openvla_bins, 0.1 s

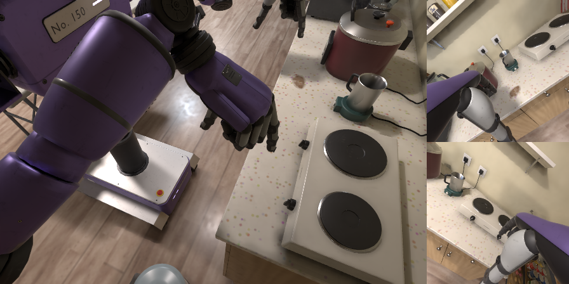R 68 -20 630, 2 59 81, 92 31 -25, 115, tips 26 -16 217, 27 173 219, 11 77 130, -18 70 116, -37 68 104. L 277 -478 989, 1 60 80, -92 -30 24, 114, tips 26 16 217, 27 -173 219, 11 -76 130, -17 -70 116, -37 -68 104. Camera 1604, -2 -59 -80

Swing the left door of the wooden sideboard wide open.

126 129 134 135 132 133 148 128 130 127 128 126 128 128 128 128 128 128 128 128 128 128 124 135 135 122 120 126 147 128 127 127 128 130 128 128 128 128 128 128 128 128 128 128
